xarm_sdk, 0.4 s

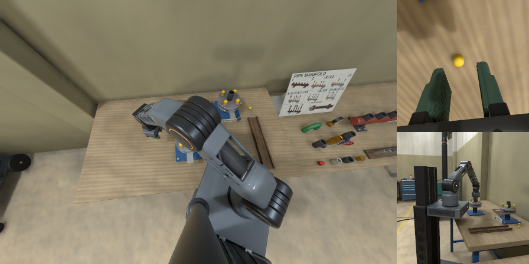R 189 510 928, -1 -1 -100, -97 -25 1, 33. Base. Head 22 65. Camera -4 190 1589, 39 16 -91, 37 -93 0
arm.set_servo_cartesian([189.0, 509.9, 928.3, 179.5, -0.4, -75.4])
arm.set_gripper_position(300)
base.move(0.0, 0.0, 0.0)
head.move(22.0, 65.0)

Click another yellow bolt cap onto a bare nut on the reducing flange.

arm.set_servo_cartesian([194.1, 556.4, 880.3, 179.6, -0.3, -89.8])
